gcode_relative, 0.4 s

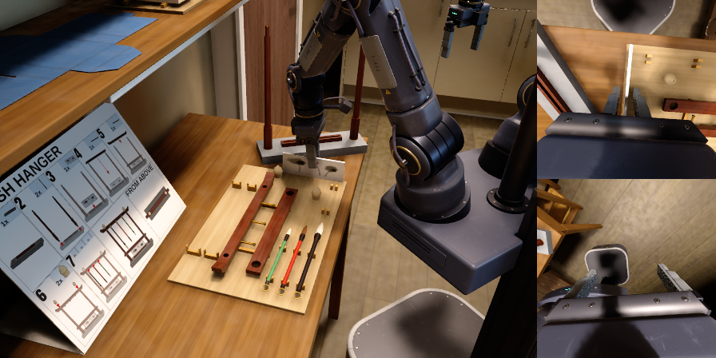R 369 -249 1039, 0 0 -100, 0 -100 0, 110. L 332 271 860, -10 -9 -99, -66 75 0, 24. Base. Camera -481 884 1498, 71 -42 -57, -51 -86 -1

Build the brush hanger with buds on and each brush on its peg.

T2 G91 G1 X0.8 Y0.2 Z0.3 A0.0 B0.0 C0.0 S0.0
